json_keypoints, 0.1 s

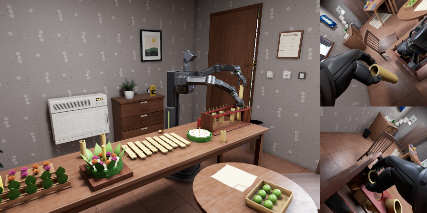R 644 2 939, 1 -1 -100, 97 -22 2, 34, tips 11 16 104, 20 62 105, 5 63 105, -8 36 47, -18 35 43. L 627 152 1143, 0 0 -100, -88 47 0, 30, tips 13 -19 104, 19 -61 105, 6 -62 105, -9 -36 47, -18 -35 43. Base. Camera 893 -2164 1488, -46 85 -25, 88 47 -1
{"right": {"points": [641.8, 3.3, 1059.4, 617.3, 8.0, 938.9, 669.8, -4.0, 939.8], "thumb": [11.5, 16.2, 104.1], "index": [19.8, 62.3, 104.8], "middle": [4.7, 62.9, 105.1], "ring": [-8.2, 35.6, 47.2], "little": [-18.3, 35.1, 43.1]}, "left": {"points": [627.3, 152.8, 1262.7, 605.5, 164.2, 1142.7, 649.3, 140.7, 1142.8], "thumb": [12.9, -18.9, 104.2], "index": [19.4, -60.5, 105.1], "middle": [5.7, -61.9, 105.1], "ring": [-8.6, -36.3, 47.2], "little": [-18.3, -34.9, 42.5]}, "base": [0.0, 0.0, 0.000]}

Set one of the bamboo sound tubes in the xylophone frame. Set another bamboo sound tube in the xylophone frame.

{"right": {"points": [642.3, 3.1, 1059.2, 615.3, 8.5, 938.7, 672.6, -4.6, 939.7], "thumb": [11.5, 12.6, 104.1], "index": [19.8, 66.3, 104.8], "middle": [4.7, 66.4, 105.0], "ring": [-8.4, 35.0, 47.7], "little": [-18.0, 35.2, 43.2]}, "left": {"points": [628.0, 152.6, 1262.6, 612.7, 160.5, 1142.6, 643.2, 144.2, 1142.6], "thumb": [13.9, -38.0, 99.2], "index": [18.1, -52.4, 103.2], "middle": [5.7, -51.9, 102.2], "ring": [-9.0, -35.7, 46.9], "little": [-17.9, -35.0, 42.4]}, "base": [0.0, 0.1, 0.000]}
